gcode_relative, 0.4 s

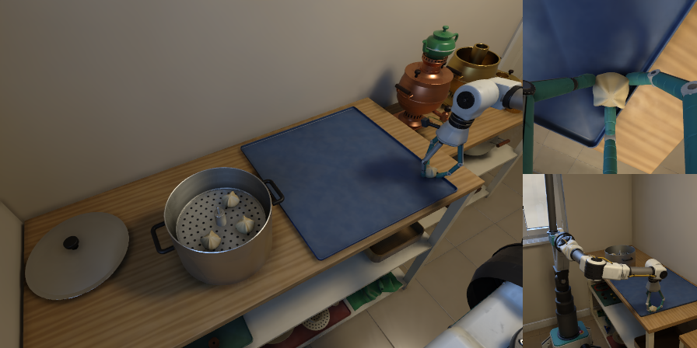R 432 -567 20, 4 4 -100, -7 -100 -5, 41, tips 0 -26 199, 24 14 200, -23 14 199. Base. Camera 72 262 799, 61 -33 -72, -51 -86 -4

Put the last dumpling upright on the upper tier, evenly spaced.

G91 G1 X6.7 Y26.5 Z60.8 A0.4 B-1.8 C0.0 S25.6
M100 (middle) 0.1 -1.0 0.2
